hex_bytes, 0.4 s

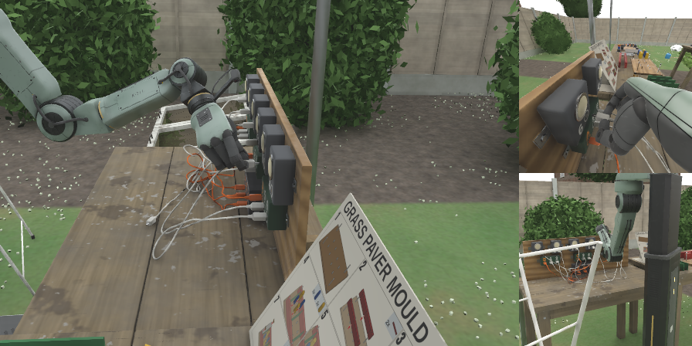R -17 397 987, 57 82 -7, -4 -6 -100, 3, tips 23 40 129, 24 69 131, 8 55 74, -14 53 66. Base. Camera 613, 1 38 92, 100 -3 0

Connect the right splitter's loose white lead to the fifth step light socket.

8787F18408067017A3FFF8008008008008008008007F380C8007F480C800800800
